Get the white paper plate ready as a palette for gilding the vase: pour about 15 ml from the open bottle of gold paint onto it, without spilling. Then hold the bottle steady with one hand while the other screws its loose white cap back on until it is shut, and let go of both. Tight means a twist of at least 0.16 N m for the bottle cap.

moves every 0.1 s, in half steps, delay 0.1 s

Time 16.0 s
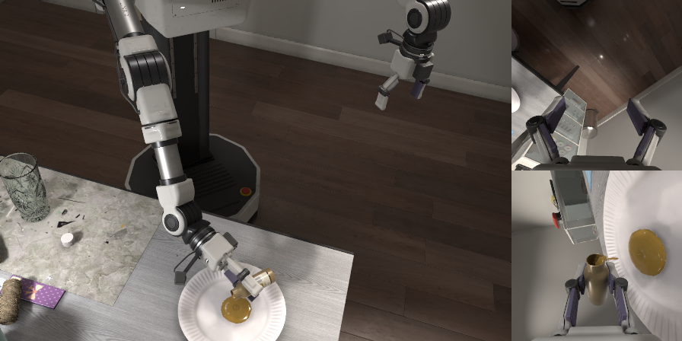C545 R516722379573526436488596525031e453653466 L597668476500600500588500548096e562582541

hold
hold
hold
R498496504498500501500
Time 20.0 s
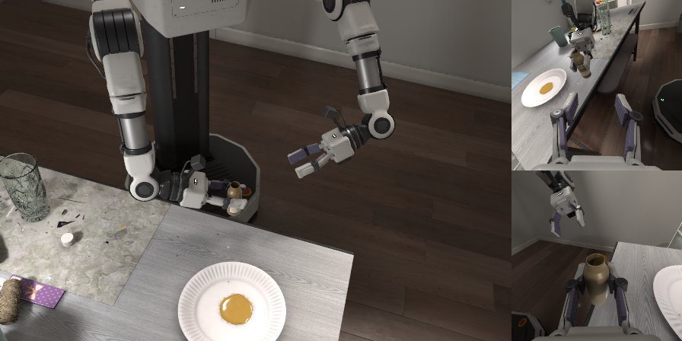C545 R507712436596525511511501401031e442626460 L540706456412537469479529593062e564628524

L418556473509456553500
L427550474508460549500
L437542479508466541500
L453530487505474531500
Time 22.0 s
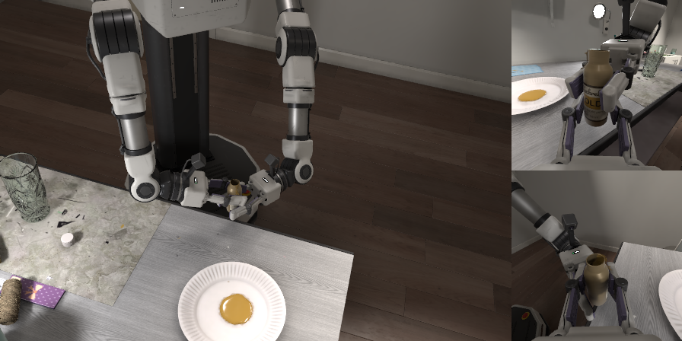C545 R507712437596526515515500401031e443626460 L502721434422500438438500578032e539662521

hold
R500498503
hold
hold
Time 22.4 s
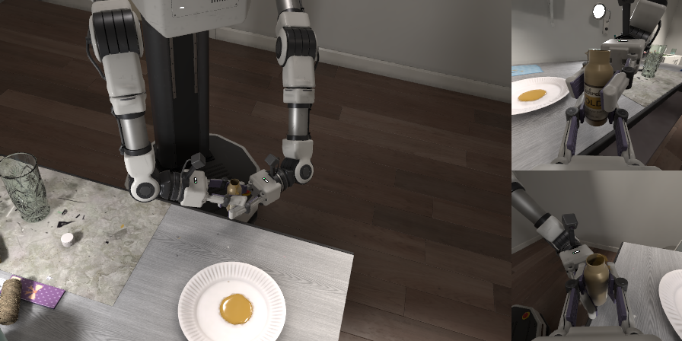C545 R506712437596526515515500401031e442626460 L502721434422500438438500578032e539662521

hold
hold
L502494506
L501494509
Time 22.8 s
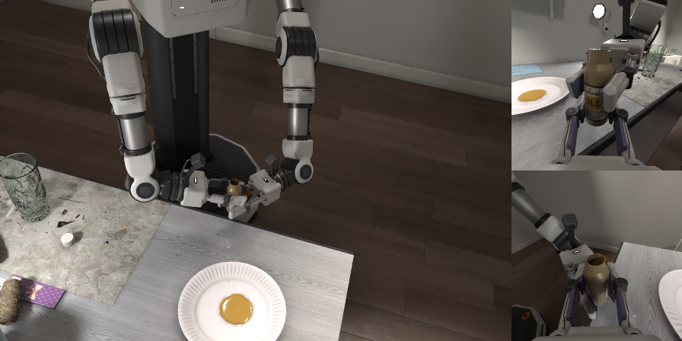C545 R506712437596525515515501401031e442626460 L502721435422500438438500578032e539662521

hold
hold
L501494504
R500498500498502501526
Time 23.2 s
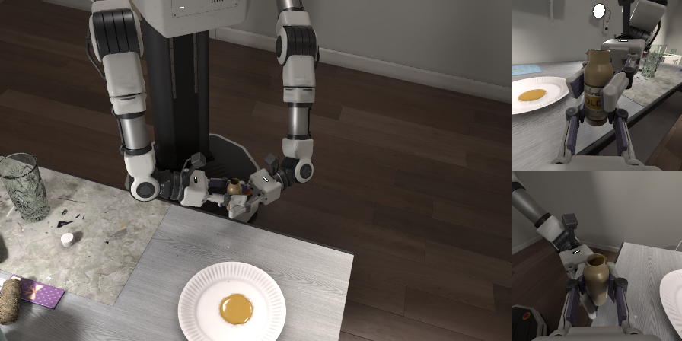C545 R507712437596525515515501401031e442626460 L502721435422500438438500578032e539661521

hold
hold
hold
hold
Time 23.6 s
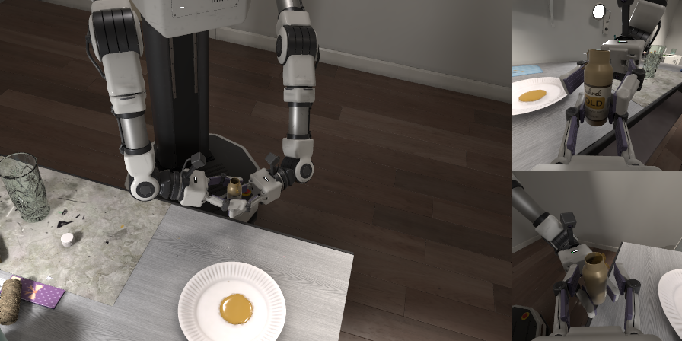C545 R506712437596526514515500401058e442626460 L502721435422500438438500578032e539660520

R495496504
R487494502
R472486498
R454480494498498501494
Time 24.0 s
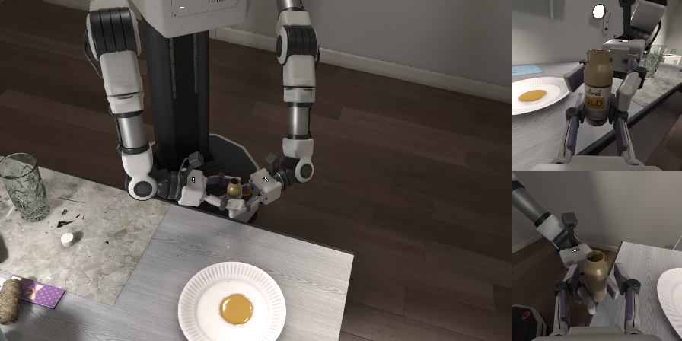C545 R505711437596526514514500401058e441625460 L502721435422500438438500578032e539660520

R431474491494492505500
R417472489487484512500
R404472484477474519500
R400474482470466527500
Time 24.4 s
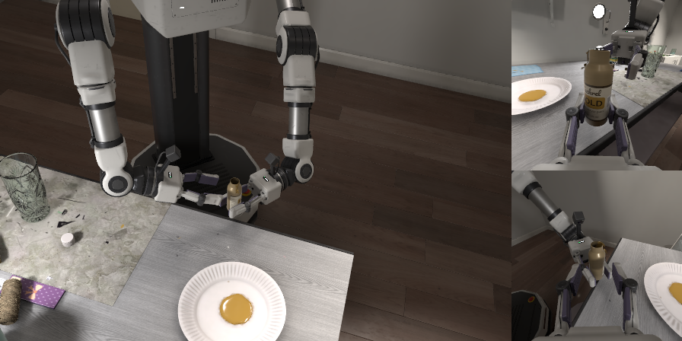C545 R490706434593532519522495402052e430619458 L502721435422500438438500578032e539660520

R396478479465460533500
R393484479462456536500
R389492477458454538500
R389498477458454538500
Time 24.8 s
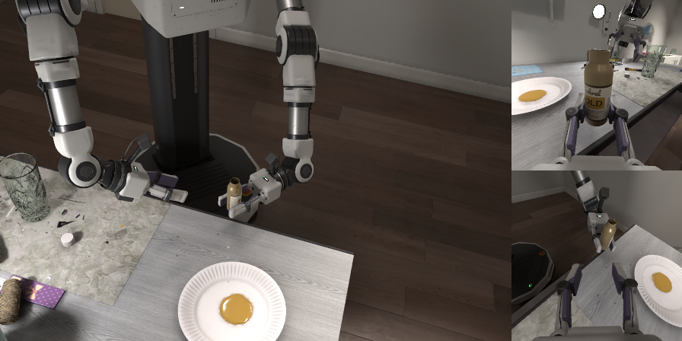C545 R468703430576557531550479416052e415610459 L502721435422500438438500578032e539661521

R391506476460454537500
R390516474459452539500
R390524474459454539500
R390532474459454539500
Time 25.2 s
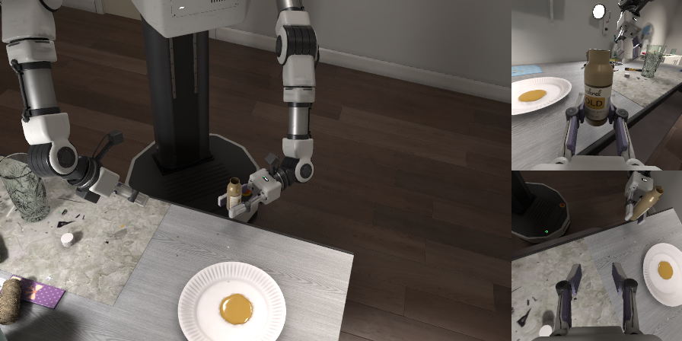C545 R445705424549582531578475443052e406604461 L502721435422500438438500578032e539661521

R387540474459454539500
R387548474459454539500
R398546475460458537500
R407544478465462533500
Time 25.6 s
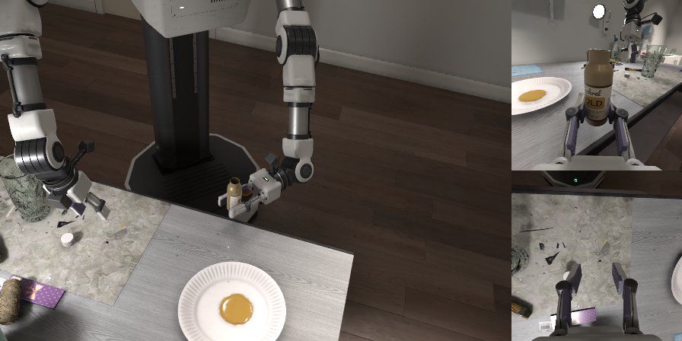C545 R422714419518597517596486477052e400603463 L502721435422500438438500578032e539661520

R430534482472470526500
R452524488480480520500
R474510494488488511500
R490502500
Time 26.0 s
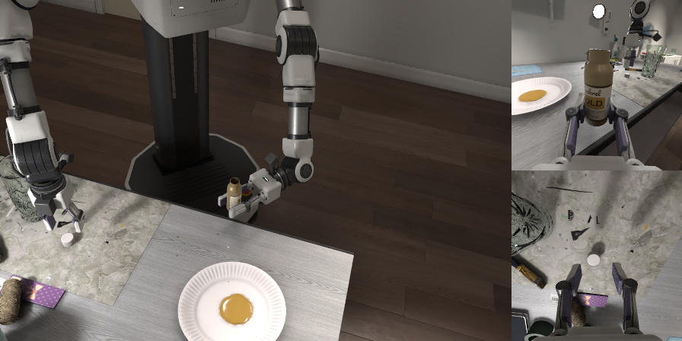C545 R409721415502600502600499496052e394605463 L502721435422500438438500578032e539661520

hold
hold
hold
R500498503498500501500
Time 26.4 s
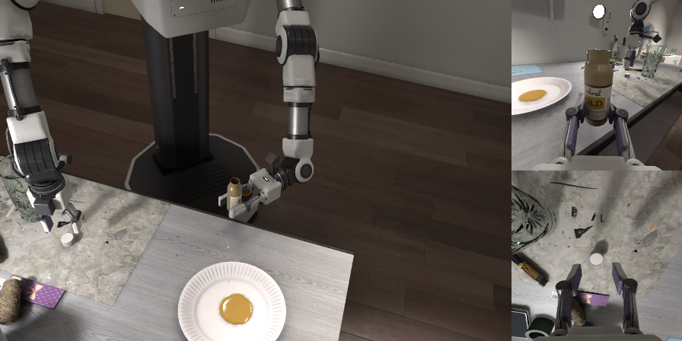C545 R409722415501600500600499498052e394605463 L502721435422500438438500578032e539661521

hold
R501506504
R501516504
R501528504
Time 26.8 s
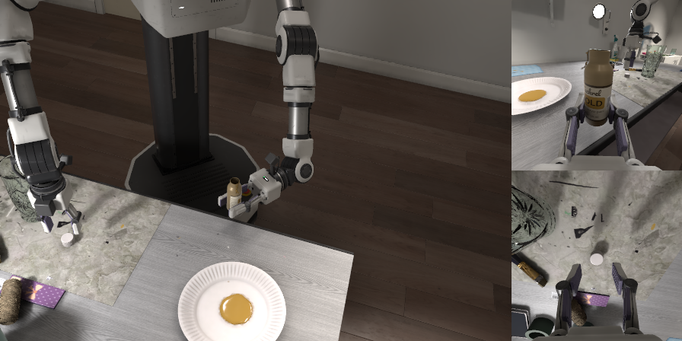C545 R409723415500600500600500498052e394606463 L502721435422500438438500578032e539661520

R501536504
R501538504
R499534506
R501522504
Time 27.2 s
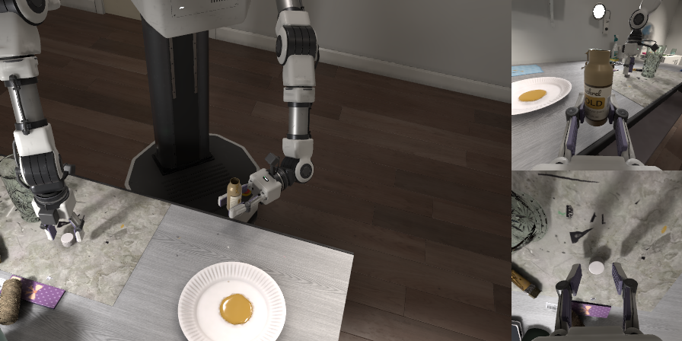C545 R409731415500600500600500498052e397611461 L502721435422500438438500578032e539660520

R501512504
hold
hold
R501496504500500500460
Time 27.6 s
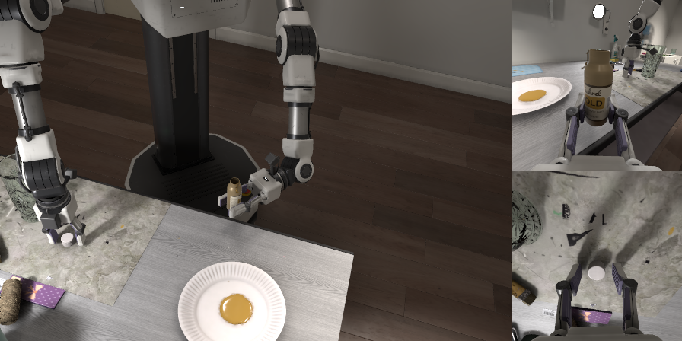C545 R409733415500600500600500498052e399614460 L502721435422500438438500578032e539660520

R501498504500500500460
R500498503500500500460
R500498503500500500468
hold
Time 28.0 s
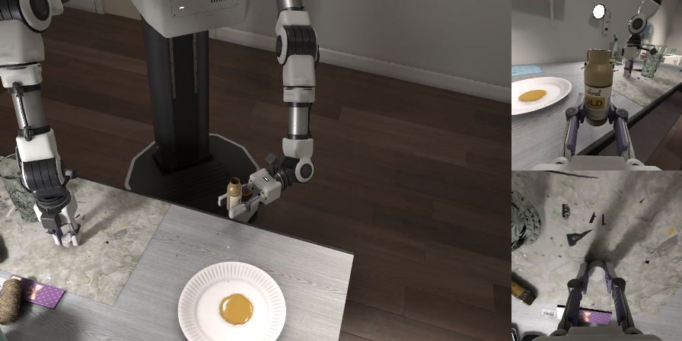C545 R409734415500600500600500498026e399614460 L502721435422500438438500578032e539661520

hold
hold
hold
hold
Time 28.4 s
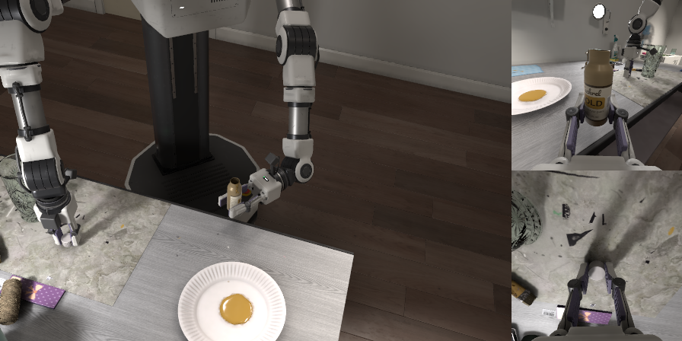C545 R409734415500600500600500498026e399614460 L502721435422500438438500578032e539661520

hold
R502488503
R505478504500496500500
R517462500498484501500
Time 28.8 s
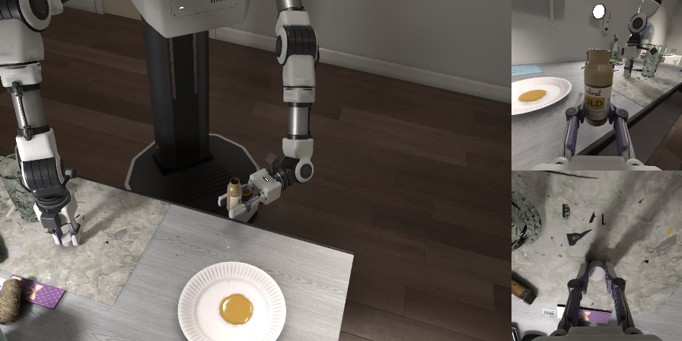C545 R409733415500600500600500498026e399613460 L502721435422500438438500578032e539661520

R532450496498470501500
R554442493500446500500
R573440491500426500500
R590440491500408500500
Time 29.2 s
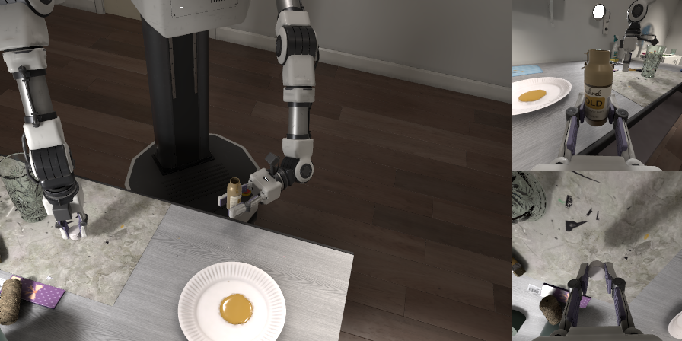C545 R417723414500600500597500526026e402607461 L502721435422500438438500578032e539661521

R600444494500400500500
R603446499500396500500
R604448503500394500500
R604450511500394500500
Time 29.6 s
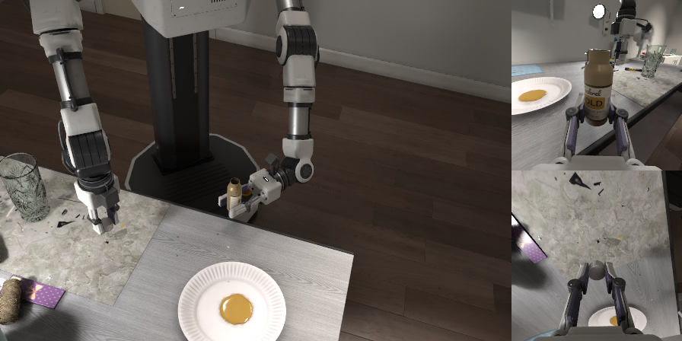C545 R437712412499600499556501583026e417599463 L502721435422500438438500578032e539661521

R605450515499394498500
R607452521500394497500
R605456525502396499500
R603458529502396499500
